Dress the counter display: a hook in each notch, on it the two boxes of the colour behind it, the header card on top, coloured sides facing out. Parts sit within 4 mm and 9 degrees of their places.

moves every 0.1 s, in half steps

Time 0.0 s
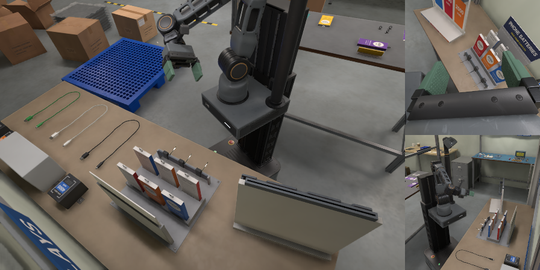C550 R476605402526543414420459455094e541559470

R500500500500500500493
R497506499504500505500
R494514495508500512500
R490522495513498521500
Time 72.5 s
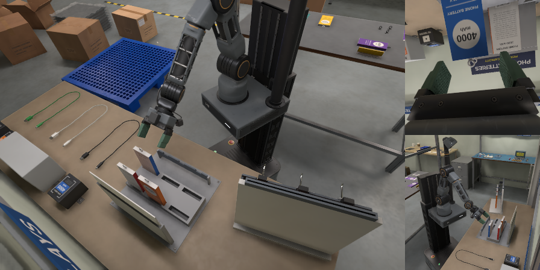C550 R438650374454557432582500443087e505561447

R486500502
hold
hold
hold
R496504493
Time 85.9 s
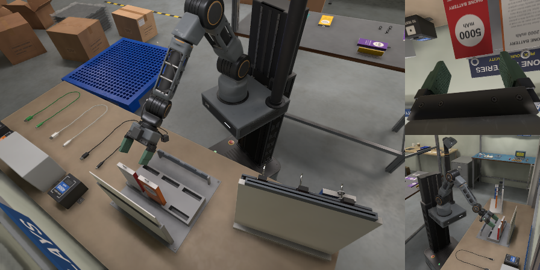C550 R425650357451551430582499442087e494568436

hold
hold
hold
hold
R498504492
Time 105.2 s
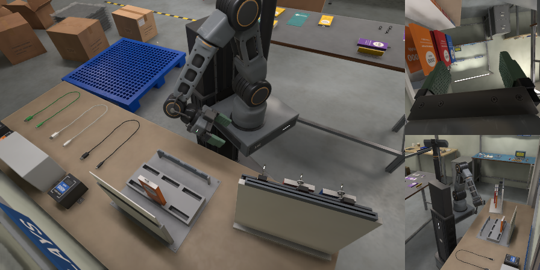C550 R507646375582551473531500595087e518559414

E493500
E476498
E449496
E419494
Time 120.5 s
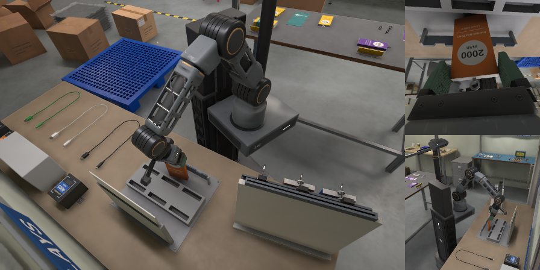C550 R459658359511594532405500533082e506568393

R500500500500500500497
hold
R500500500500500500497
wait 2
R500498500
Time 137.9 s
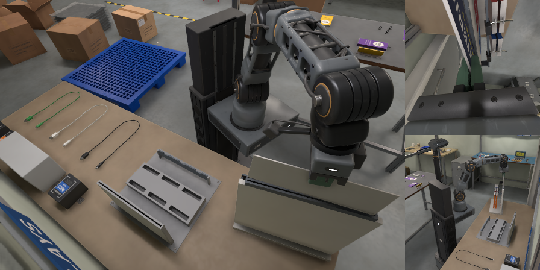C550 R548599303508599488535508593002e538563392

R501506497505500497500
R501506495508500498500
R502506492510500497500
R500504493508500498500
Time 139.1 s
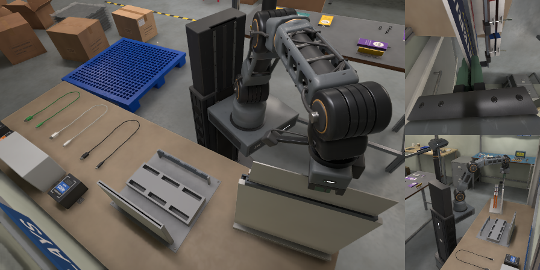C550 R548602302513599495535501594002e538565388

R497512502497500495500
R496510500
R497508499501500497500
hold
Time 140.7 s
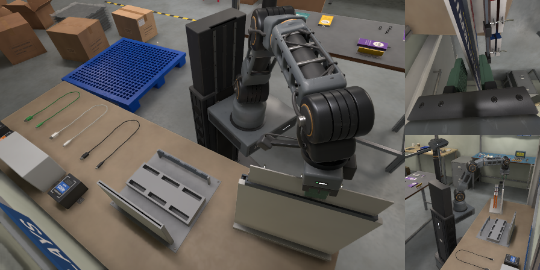C550 R547603302516598493535501594024e537564389

R503456510
R507450524501500502540
R504452551501498502540
R495462576503496501540
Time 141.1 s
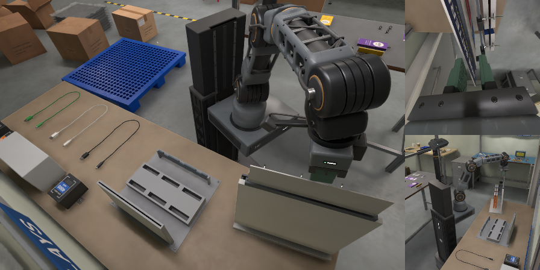C550 R548594305516599493535501594024e537562393

R466476591504492500540
R440490589504490500540
R425498587504490500540
R423500588504490500540
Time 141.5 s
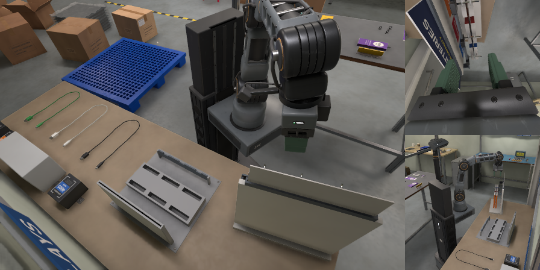C550 R540590324516599496529499596052e535558410

R423500588503492501537
R422500586
R422500586
R422500586500500500500
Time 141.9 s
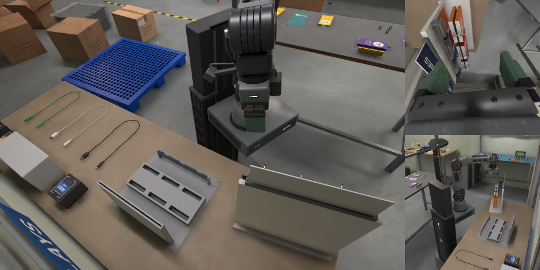C550 R524590342516599498525498597088e536557425

R421500584497504499500
R423500583497508499500
R427500581498510501500
R432500574499512503500
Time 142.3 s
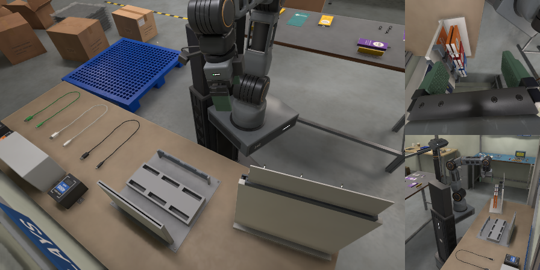C550 R506590362517598495530500595094e543558434

R447500556499510503500
R465500536500508500500
R482502517
hold
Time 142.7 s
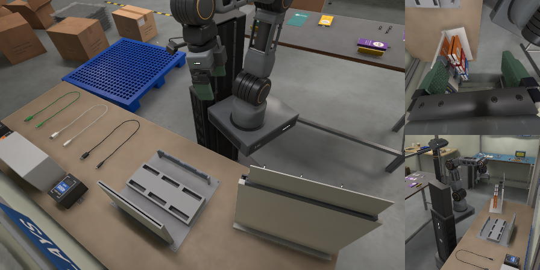C550 R498590371517598493536501593094e547559434

hold
hold
hold
hold
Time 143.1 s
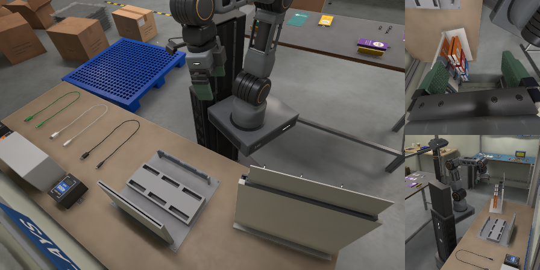C550 R498590371516598493535500593094e547559434

hold
hold
hold
hold
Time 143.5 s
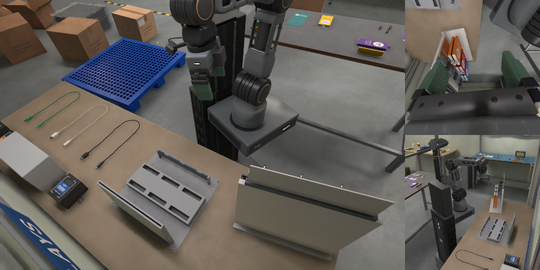C550 R498590371516598493535500593094e547559434

hold
hold
hold
hold
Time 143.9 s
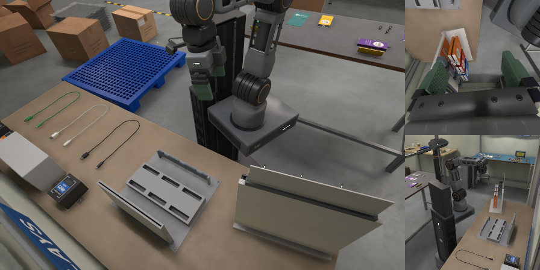C550 R498590371516598493535500593094e547559434

done
